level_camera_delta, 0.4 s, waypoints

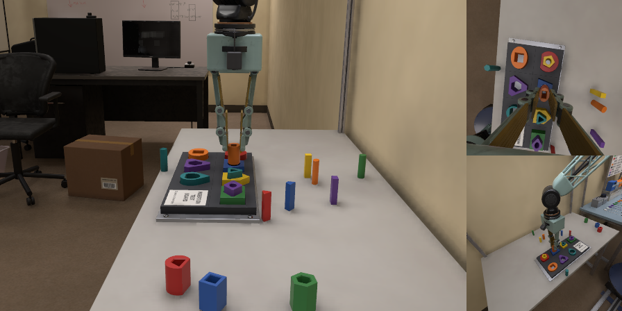R 4 283 1058, 0 100 0, 100 0 -2, 26. Base. Camera 378, 0 29 96, 100 -1 0

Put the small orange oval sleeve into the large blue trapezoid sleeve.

R500510500500500500490 B500500500
